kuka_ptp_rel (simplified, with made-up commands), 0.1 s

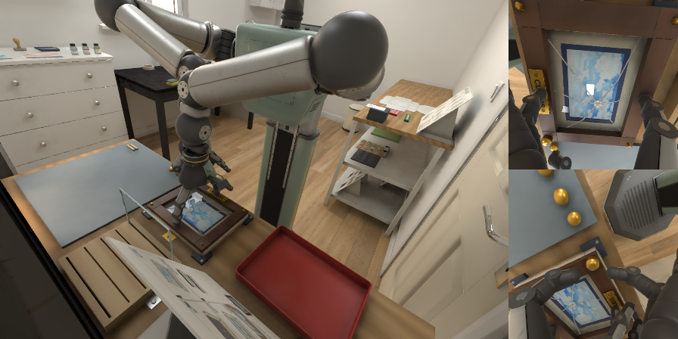R joints 106 20 -112 126 -69 3 36, 375 -69 56, 0 -1 -100, -93 38 0, 32, tips 0 -25 129, 23 102 129, 0 24 131, -23 102 129. L joints 106 15 -114 107 -67 10 1, 455 36 51, -3 0 -100, 100 0 -3, 126, tips 0 73 145, 23 -103 129, 0 -72 146, -23 -101 131. Torso joints 691. Base. Camera 763 404 498, -69 -46 -56, -60 79 11

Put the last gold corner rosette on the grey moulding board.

L: GRIP(112.3)
